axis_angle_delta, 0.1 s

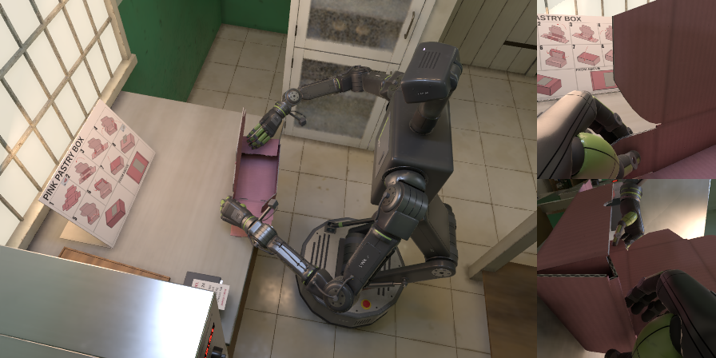R 532 -140 856, 67 32 -67, -10 93 34, 52, tips 15 17 125, 20 84 126, 4 84 125, -12 80 122, -27 82 109. L 550 133 839, 30 -69 -66, -90 1 -43, 0, tips 15 -39 124, 20 -54 126, 4 -50 125, -13 -46 121, -28 -49 110. Base. Camera 322 848 2075, 8 -56 -83, -98 -21 4

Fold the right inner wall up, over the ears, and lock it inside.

right position: 0.1 0.0 -0.1; rotation: -0.27 -0.65 0.71 0.7; gripper: 4.6; thumb: 0.0 -0.1 0.0; index: 0.1 -0.5 0.0; middle: 0.0 -0.3 0.0; ring: 0.0 -0.1 0.0; little: 0.0 -0.1 0.0
left position: 0.0 -0.1 -0.1; rotation: 0.20 -0.84 -0.50 0.2; thumb: -0.3 -1.1 -0.4; index: 0.0 1.5 -0.6; middle: 0.0 0.2 -0.1; ring: 0.1 0.1 0.0; little: 0.0 -0.1 0.0
base: 0.0 0.0 0.0
